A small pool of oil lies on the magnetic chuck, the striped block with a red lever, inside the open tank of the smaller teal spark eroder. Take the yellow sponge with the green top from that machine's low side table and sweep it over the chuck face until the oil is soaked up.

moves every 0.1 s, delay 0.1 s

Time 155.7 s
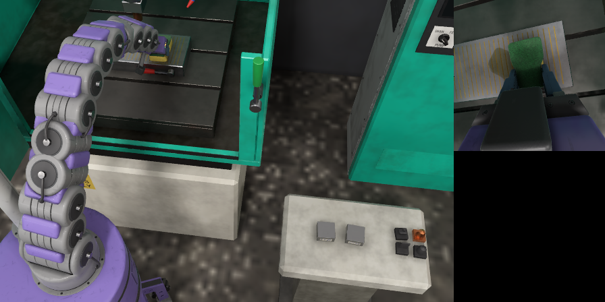C555 R439778548508581559599500486050e423691463

R472502502
R473501502
R473501502499500500500
R473501502
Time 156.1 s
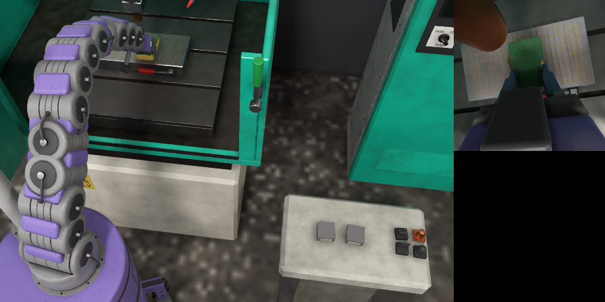C555 R428778550509580559599500486050e414691464

R472501502500500500500
R473501502
R479501506
R490501515
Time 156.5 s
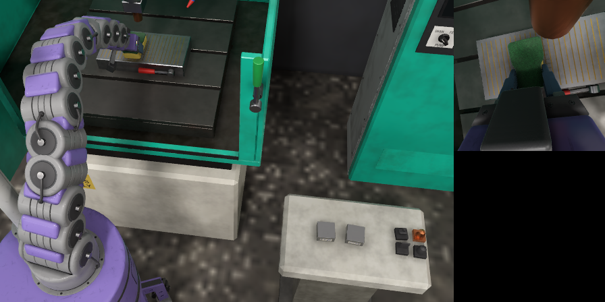C555 R416778551509580559599500485050e405692465

R504500515
R517501505
R525500497
R526500494
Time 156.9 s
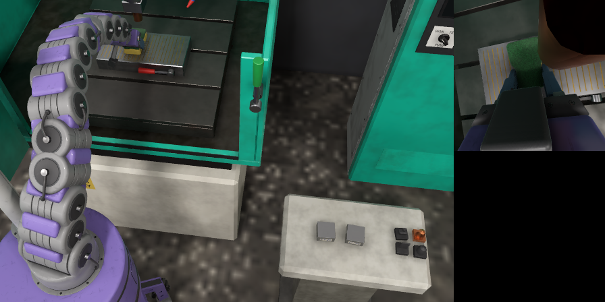C555 R419778556509580559599500486050e406695468

R526500494
R525500494
R526500494
R526500493
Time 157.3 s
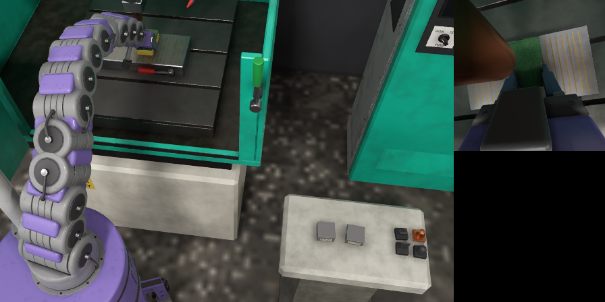C555 R430778555508580559599500486050e414694467

R525501493
R525501494
R520493490
R512481483
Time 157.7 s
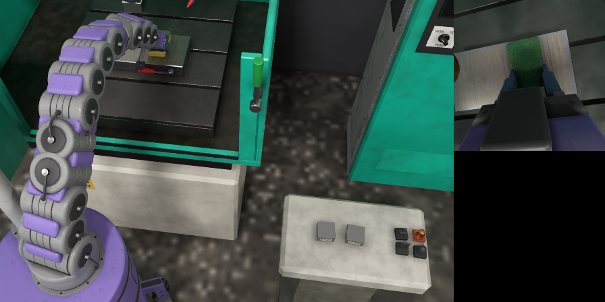C555 R441778553509580559599500485050e422694466

R505472473
R503470461
R505474452498504501500
R508483446495510502500
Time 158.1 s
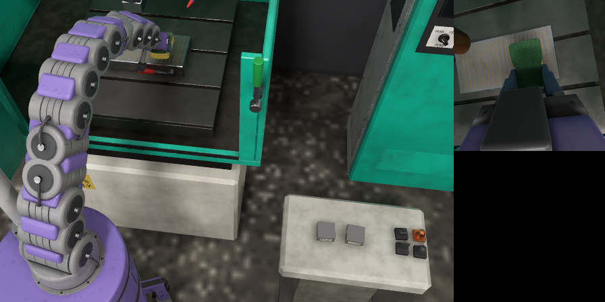C555 R444768540509580559599500485050e425683456

R510491443494514503500
R512496443494515503500
R513501442493514503500
R514505442493513502500
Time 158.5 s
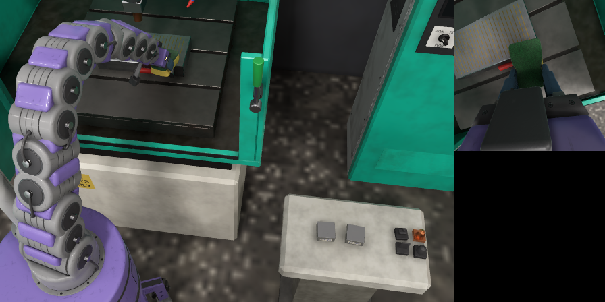C555 R448764516516584551594503466050e421672442

R515507444494512502500
R516509445495512502500
R517511445495511502500
R517512446495510502500
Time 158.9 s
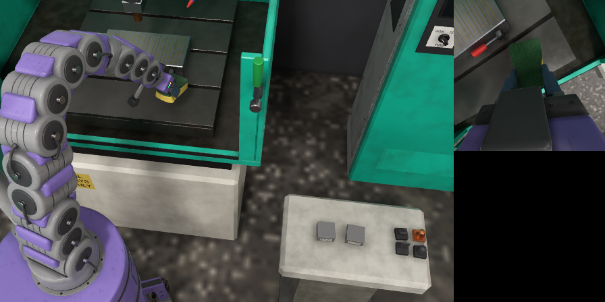C555 R455768493521588542587503450050e421668432

R518514446496509502500
R519516447496509501500
R520517447496509501500
R520516449496508502500
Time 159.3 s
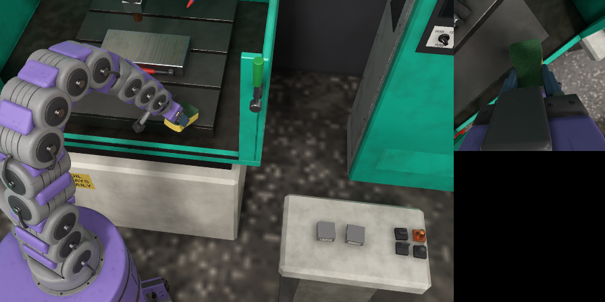C555 R463775470524591535579502439050e427667422

R520518449496508502500
R521519450496508501500
R521518452497507501500
R520518453497507501500
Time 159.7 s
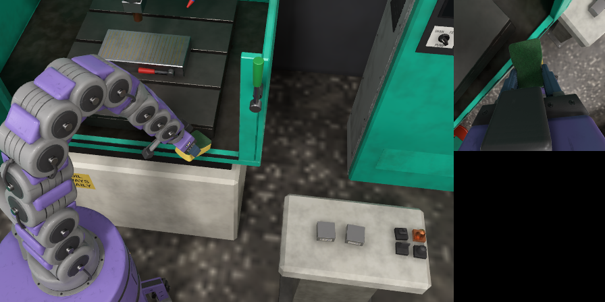C555 R472783450525593528572501431050e437670413

R516514464498505500500
R508506483
R501500495499501500500
hold
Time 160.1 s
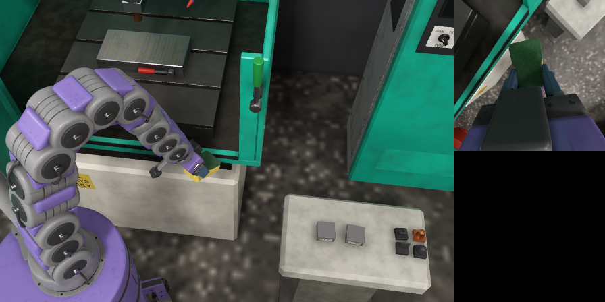C555 R478789438526593525568501427050e446673407

hold
hold
B499496500
B498484499
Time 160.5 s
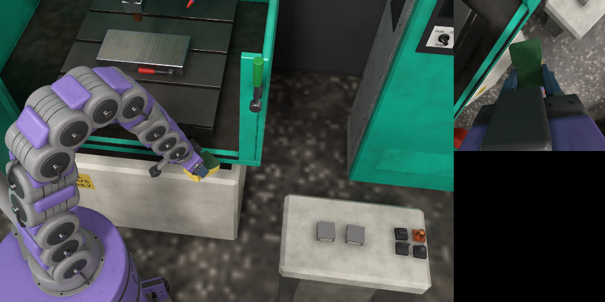C555 R478789438526593524568500426050e445673407

R501498497500500500500 B496468497
R503498493 B495455496
B495450496
B495453496
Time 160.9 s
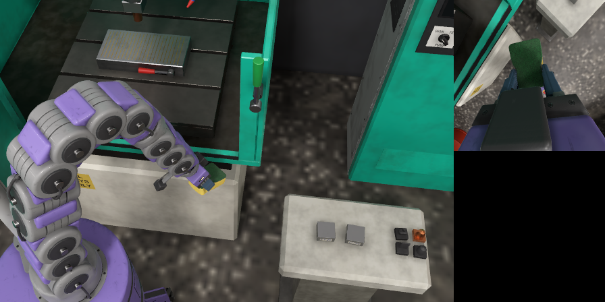C555 R483789424526594524567500426050e451673394

B496465497
B498483499
hold
hold
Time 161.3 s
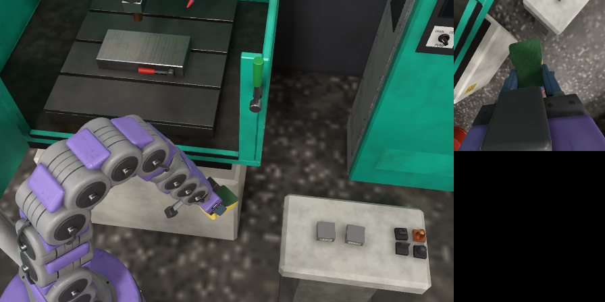C555 R490788408526593525567501425050e456673381

hold
hold
hold
hold
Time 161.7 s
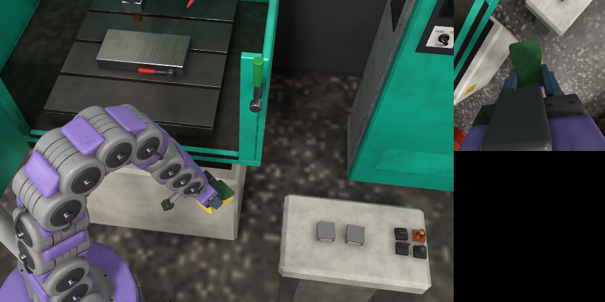C555 R488789413526594523567500426050e455673383

hold
hold
hold
R501500497500501500500
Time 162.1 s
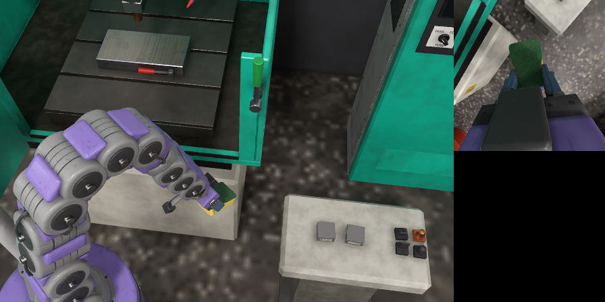C555 R489789411526594524567500425050e456673381

R511509487501506498500
R523519478501512496500
R533525476501515496500
R540527479501515496500
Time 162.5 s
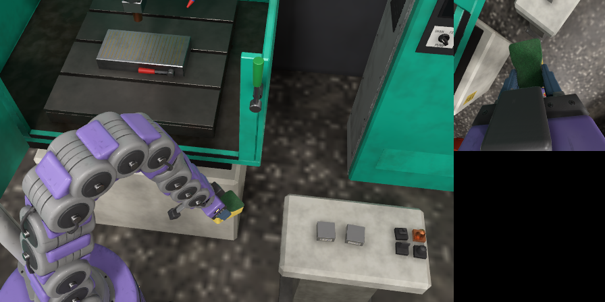C555 R496794406532592521557499418050e460677381

R544526484501514495500
R545526487501513495500
R546526491501512495500
R547526493501511496500
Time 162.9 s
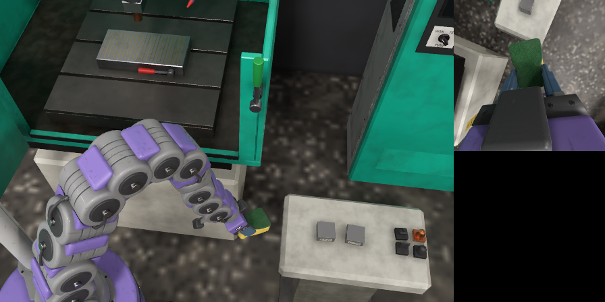C555 R515807400541590515540498408050e474689384

R547526495501511496500
R546526496501511496500
R546527497501511496500
R545526497501510496500
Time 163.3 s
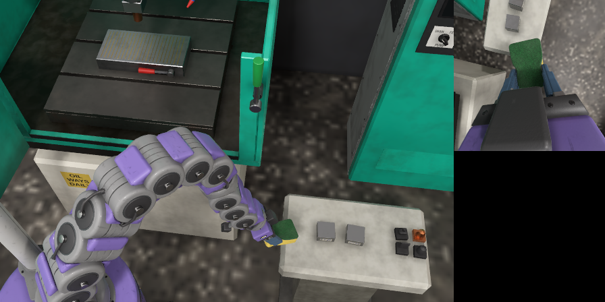C555 R535819398546588509524497403050e487703388

R538522499501508496500
R529519499501507496500
R525517498501506497500
R524516501501505497500e511527500
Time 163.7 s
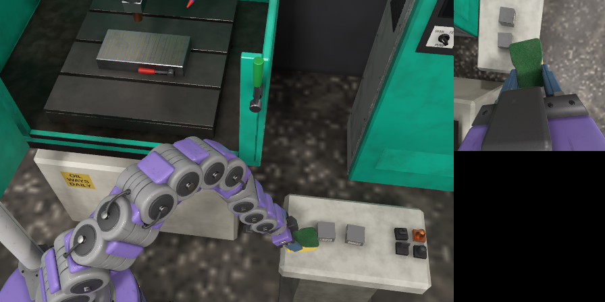C555 R551829399551586504512497401050e494718394

R521516503501505498500e522519495
R520516504501505498500
R519518501501505498500
R523519503502506497500
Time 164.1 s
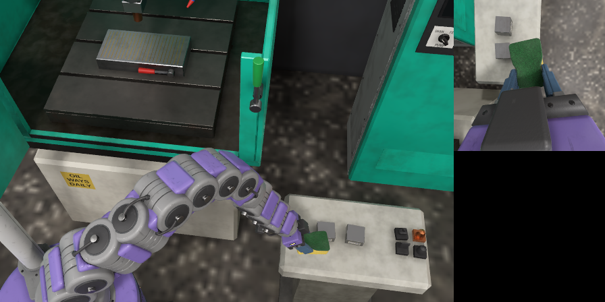C555 R560837399553585500504497400050e501727393

R530527504502508497500
R534535503501510496500
R532540501501511496500
R528540502501509496500
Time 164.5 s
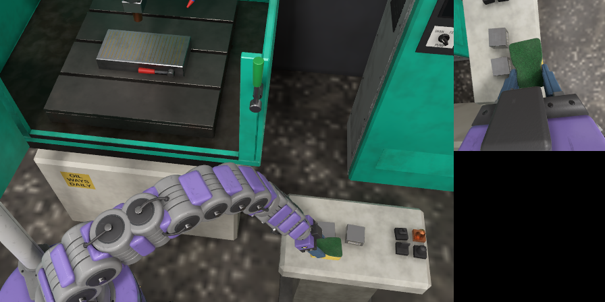C555 R573851400556583494491499400050e510742393

R523537501500506496500
R517534501500503497500
R511529501501501497500
R505524501501500498500
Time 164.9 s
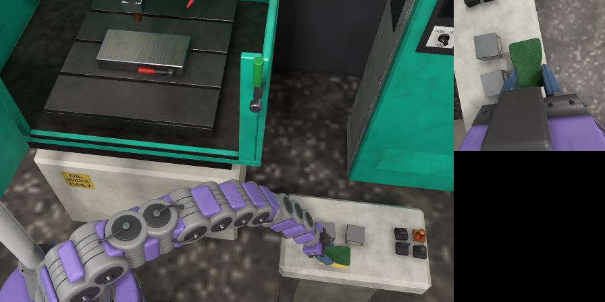C555 R581867401557582489482499402050e513764395

R503518500
R500513500
R500505501
hold
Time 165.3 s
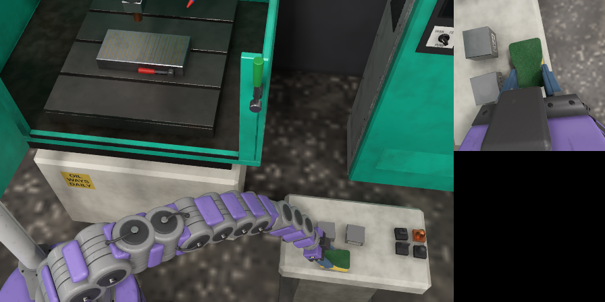C555 R583875401558581489482500402050e512775394

hold
hold
hold
R498499498
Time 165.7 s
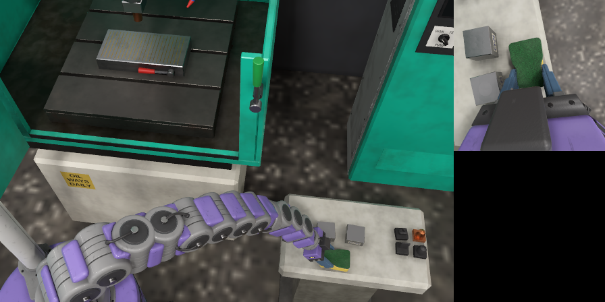C555 R583875401558581489482500402050e512775394

hold
hold
R499499499
hold
